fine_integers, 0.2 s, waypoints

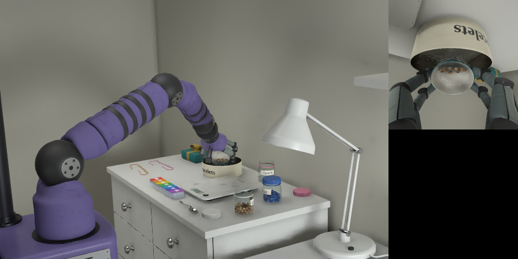R 759 422 892, 56 52 -64, -68 73 -1, 70, tips 18 -45 147, 18 41 146, -18 41 147, -18 -44 146. Camera -264 -1309 1426, 46 86 -21, 88 -47 -4
75867,42197,89185,-8522,21365,3832,6985,1819,-4465,14657,1842,4119,14647,-1842,4149,14687,-1842,-4393,14647

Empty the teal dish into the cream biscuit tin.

75916,42354,89579,-7712,20183,4204,5532,1813,-4170,14653,1842,3355,14637,-1842,3333,14649,-1842,-3352,14634
